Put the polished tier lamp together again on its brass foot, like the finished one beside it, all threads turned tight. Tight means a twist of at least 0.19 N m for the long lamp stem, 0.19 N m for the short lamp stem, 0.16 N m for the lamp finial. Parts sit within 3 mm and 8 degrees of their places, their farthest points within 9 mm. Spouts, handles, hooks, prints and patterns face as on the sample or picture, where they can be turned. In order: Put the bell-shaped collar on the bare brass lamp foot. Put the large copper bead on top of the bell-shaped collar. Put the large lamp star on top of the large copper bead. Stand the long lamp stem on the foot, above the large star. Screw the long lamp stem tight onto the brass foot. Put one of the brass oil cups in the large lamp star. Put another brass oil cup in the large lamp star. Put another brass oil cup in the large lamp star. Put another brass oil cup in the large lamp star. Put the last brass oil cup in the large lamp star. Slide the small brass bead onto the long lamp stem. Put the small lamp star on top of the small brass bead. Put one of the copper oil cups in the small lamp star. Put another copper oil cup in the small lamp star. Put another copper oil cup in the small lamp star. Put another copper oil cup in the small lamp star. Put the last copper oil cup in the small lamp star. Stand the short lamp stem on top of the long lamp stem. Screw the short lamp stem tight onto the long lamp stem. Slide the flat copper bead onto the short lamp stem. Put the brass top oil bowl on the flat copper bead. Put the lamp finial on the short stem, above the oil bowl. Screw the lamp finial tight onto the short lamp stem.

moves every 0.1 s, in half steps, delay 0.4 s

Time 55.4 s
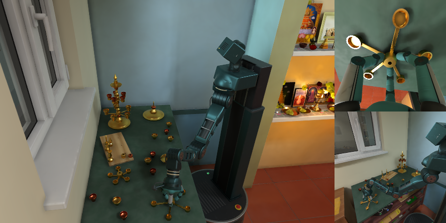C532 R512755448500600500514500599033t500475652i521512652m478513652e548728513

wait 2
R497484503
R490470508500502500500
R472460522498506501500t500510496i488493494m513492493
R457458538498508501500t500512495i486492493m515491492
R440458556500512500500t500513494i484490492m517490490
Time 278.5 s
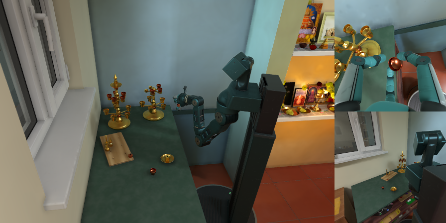C532 R525724640472569567578557474033t500480649i524514652m476514652e567756574

R500468500e503468497
R501454497e501456497
R501446497e496450506
R500442500e495448510
R500452500e500454504
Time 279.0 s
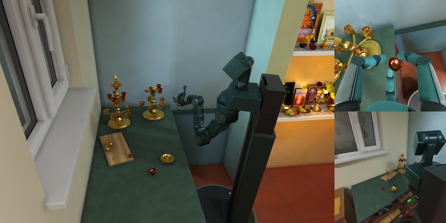C532 R525723640472569567578557474033t500480649i524514652m476514652e567754574

R500454500e501456502
R500458500e501458497
R500454500e500456500
R500458500e502458499
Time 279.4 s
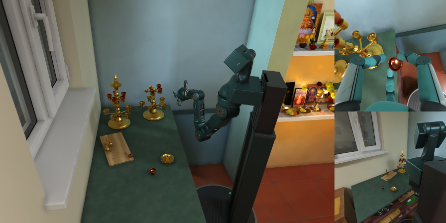C532 R525712640472569567578557474033t500480649i524514652m476514652e566744575

R500456500e500458500
R500460500e502460495
R500470500e506466487
R500486500
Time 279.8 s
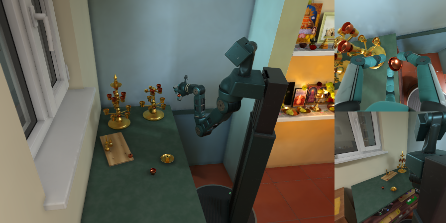C532 R525703640472569567578557474033t500480649i524514652m476514652e566735575

hold
hold
hold
hold
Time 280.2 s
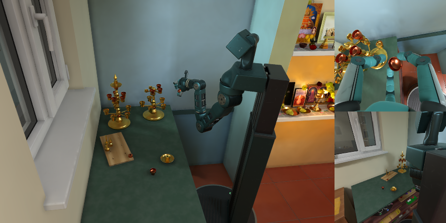C532 R525695640472569567578557474033t500480649i524514652m476514652e567726574

hold
B500500502
B500500507
B500500514
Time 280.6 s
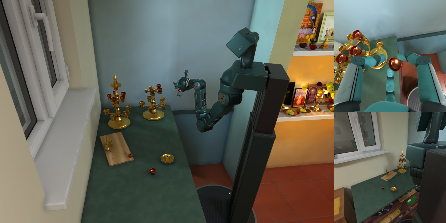C532 R525695640472569567578557474033t500480649i524514652m476514652e567726574

R499498498 B500500521
B500500527
B500500533
R499500498 B500500538
B500500544
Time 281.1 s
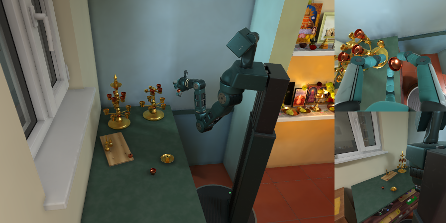C532 R523694638471569566578557475033t500480649i524514652m476514652e566726573

B500500550
B500500555
R499498498 B500500560
B500500564
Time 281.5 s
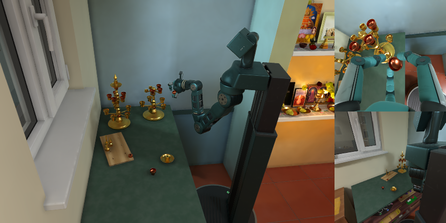C532 R514694630465569563580557482033t500480649i524514652m476514652e562725569

B500500568
B500500572
R499500498 B500500576
B500500579
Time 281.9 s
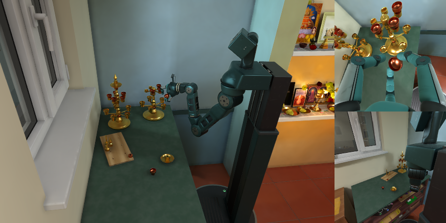C532 R499694614456569557582557495033t500480649i524514652m476514652e557726562

B500500581
B500500584
B500500586
B500500587
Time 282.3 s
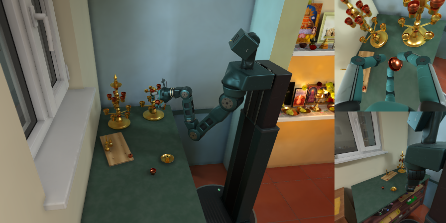C532 R484694589445569547581557512033t500480649i524514652m476514652e551725550

B500500588
B500500589
B500500589
B500500589
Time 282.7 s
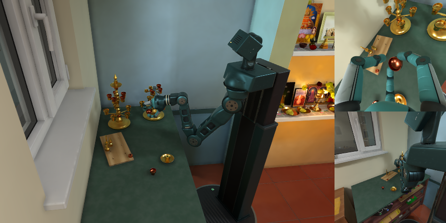C532 R474694558435569532576557531033t500480649i524514652m476514652e548726536

B500500588
B500500587
B500500585
B500500583
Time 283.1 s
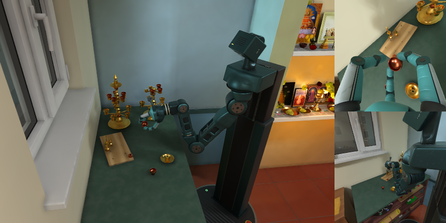C532 R471694523429569514565557550033t500480649i524514652m476514652e549726521

B500500579
B500500577
B500500572
B500500569
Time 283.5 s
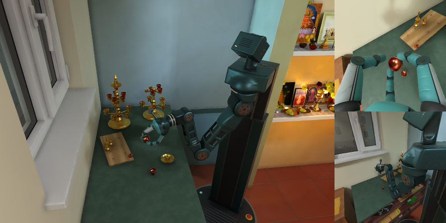C532 R478694489428569496551557565033t500480649i524514652m476514652e553726507

B500500564
B500500560
B500500555
R499500503 B500500550
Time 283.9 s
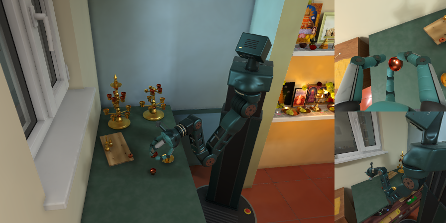C532 R491694461430569480535557574033t500480649i524514652m476514652e560726495

B500500544
B500500539
B500500533
B500500527
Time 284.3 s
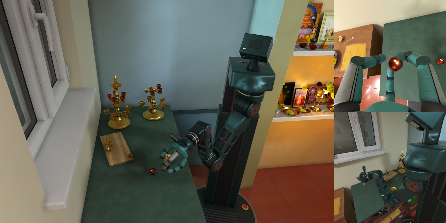C532 R505694441435569468521557579033t500480649i524514652m476514652e567726487

B500500520
B500500514
R498498501 B500500508
B497500503
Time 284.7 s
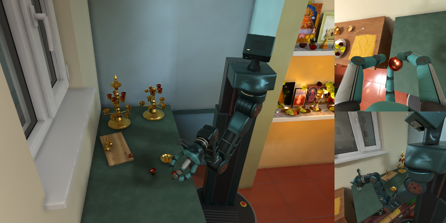C532 R516694430439569460512557581033t500480649i524514652m476514652e573726483

B485500500
B469500499
B455500499
B448500500
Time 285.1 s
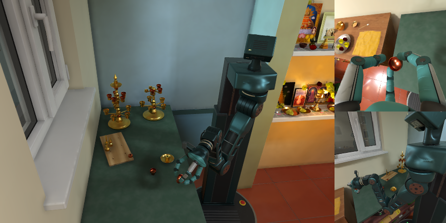C532 R521694426441569458508557582033t500480649i524514652m476514652e575725482

B449500500
B457500500
B471500500
B487500499
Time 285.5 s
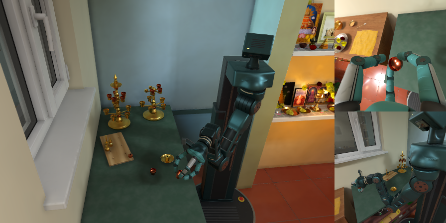C532 R520695436441569458508557582033t500480649i524514652m476514652e574725492

B499500495
B502500487
B501500477
R498500505 B500500467
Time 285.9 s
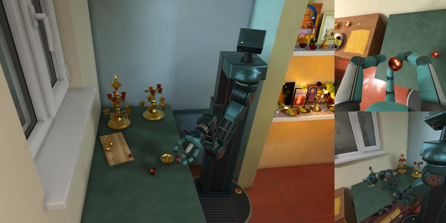C532 R520694456441569457508557582033t500480649i524514652m476514652e574725511

B500500458
B500500451
R499500498 B500500444
B500500437
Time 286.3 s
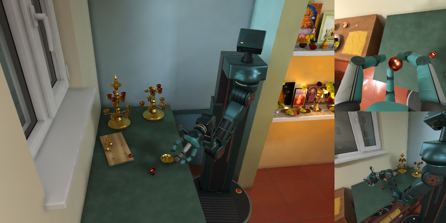C532 R516695458440569460511557582033t500480649i524514652m476514652e572725512

B500500431
B500500426
B500500422
B500500419
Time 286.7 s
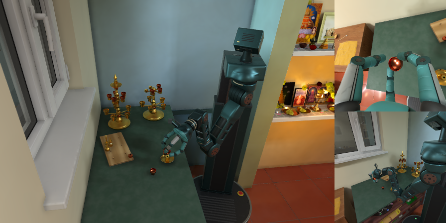C532 R503694472435569468522557579033t500480649i524514652m476514652e566726518

B500500416
R501498502 B500500415
B500500414
B500500416
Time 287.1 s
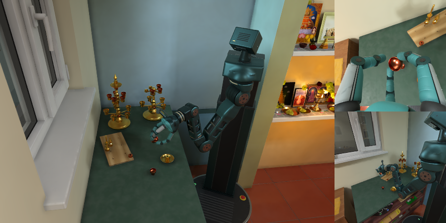C532 R486694496430569483538557573033t500480649i524514652m476514652e558725527

R500500500 B500500418
B500500420
B500500425
B500500429
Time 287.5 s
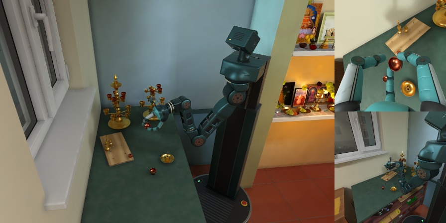C532 R474694528428569500555557561033t500480649i524514652m476514652e551725540

B500500436
R501500497 B500500442
B500500450
B500500457
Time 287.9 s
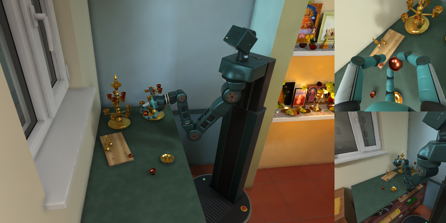C532 R470694559430569517567557547033t500480649i524514652m476514652e548725554

B500500465
B500500474
R499498498 B500500484
R500498496
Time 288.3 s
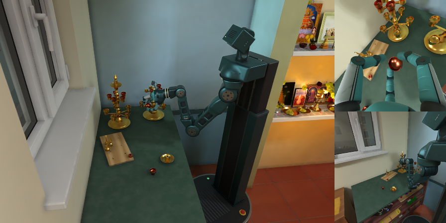C532 R472694583434569529575557535033t500480649i524514652m476514652e548725564

hold
hold
R500500500
hold
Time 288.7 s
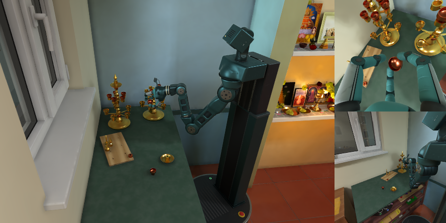C532 R474694594436569534577557528033t500480649i524514652m476514652e548725569

hold
R501482508498502501500
R499466520494506500500
R497454548487512501500
R496454577484516502500
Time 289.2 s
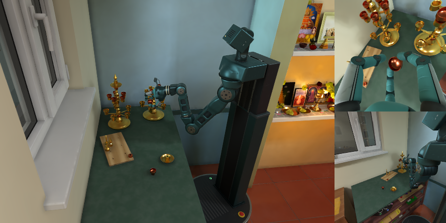C532 R474694593436569534577557528033t500480649i524514652m476514652e548725569

R495458598482520503500
R495464609482522503500
R496472611482524503500
R496480611483522505500
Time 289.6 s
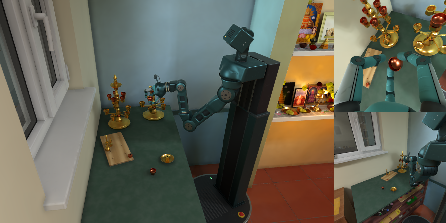C532 R474689598438570534578558522033t500480649i524514652m476514652e543721573

R494486612483520507500
R495490614483520507500
R495496614483520507500
R495502614483520507500
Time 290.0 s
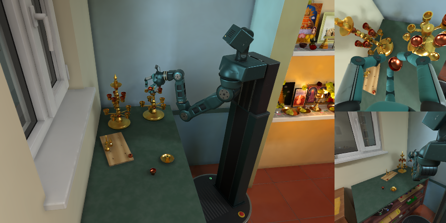C532 R473681620442574533579561502033t500480649i524514652m476514652e539711588

R496510607486518508500
R497520598486514508500
R498532572490510506500
R498540544493508505500
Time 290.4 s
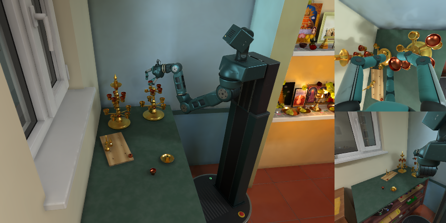C532 R472679644444576531575563482033t500480649i524514652m476514652e540704600

R496538519497504503500
R500530504
R499516498
hold
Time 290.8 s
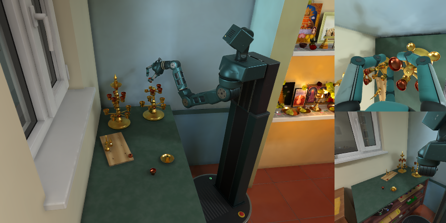C532 R471683664443577529570564468033t500480649i524514652m476514652e544699607

R500500500
hold
hold
hold
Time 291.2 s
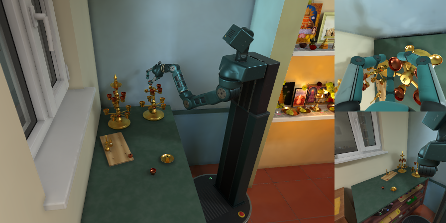C532 R470690666443577528569564465033t500480649i524514652m476514652e545702606

R502508499498500501500
R502516499
R502520499498500501500
R500518500m509495496
R500516500t500496501i495497498m505497498
R500514500t500489503i502501500m498501500
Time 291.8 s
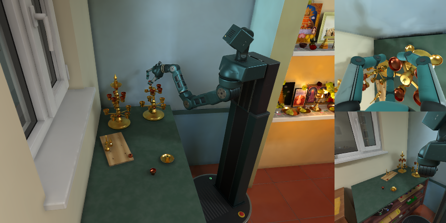C532 R470690666443577528568564465033t500480649i524514652m476514652e546702606

R500510500t500485503i507504501m492504501
Rt500487502i508505501m492505501
Rm493504500
Rt500497500i503502500m497502500
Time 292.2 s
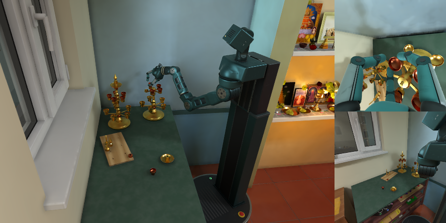C532 R470694666442577528568564465034t500479650i524514652m476514652e547704605

hold
hold
R501480497
R500460496t500503500i498499500m502499500
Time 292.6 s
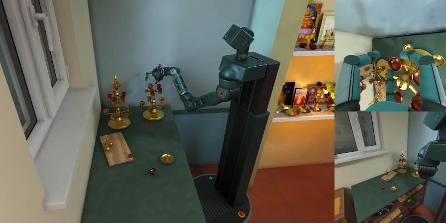C532 R470696666442577528568564465056t500464653i531518653m469518653e547705604

R497446486499498498500t500505500i496498500m504497500
R490446469498494494500t500505500
R482456443496488491500t500501500i499500500m501499500
R477474419496484491500t500504499i495497499m505497499
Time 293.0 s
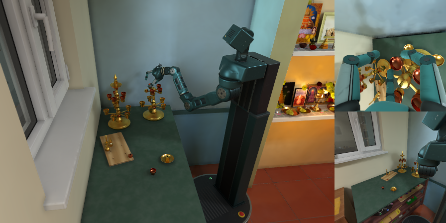C532 R471693666442577528568564465057t500463652i532518652m468519652e547704605

R474492401496482491500t500501500i498499500m502499500
R473504392496480489500t500502499i497498499m503498499
R476512389497478486500t500505499i494496498m507496498
R479516390498478488500t500500501i500500501m499500500
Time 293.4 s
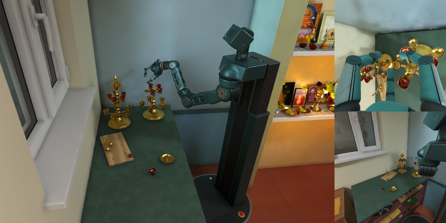C532 R468683657444580523573560468049t500468652i529517652m471517652e542698606

R483522391498478488500t500499501m498501501
R485526390498478488500i503502501
R488526391498476488500
R490528392498476488500
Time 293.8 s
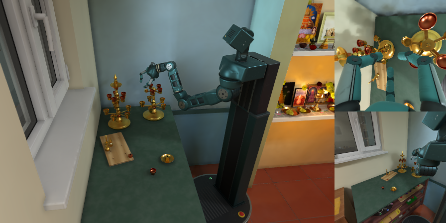C532 R463685635448584514582553478039t500472651i524514651m477513651e536699600

R494530391499476487500
R496534392499476487500
R498534391499476487500
R501534392499476487500
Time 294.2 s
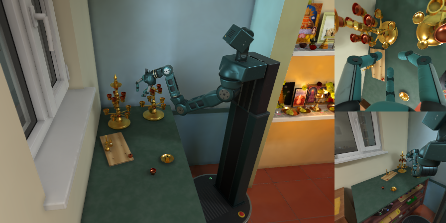C532 R461690612454589505588546491044t500470653i526515652m474515652e532703590

R505536393501476487500
R508538394501474487500
R512538394502474489500
R514538394502474489500
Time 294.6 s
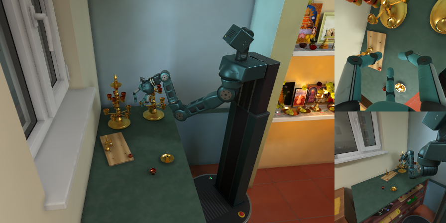C532 R460697588462592498592538507045t500470653i526515652m474515652e529707579

R517540395502474489500
R519542396502474489500
R522540397504474488500
R524540396505474490500
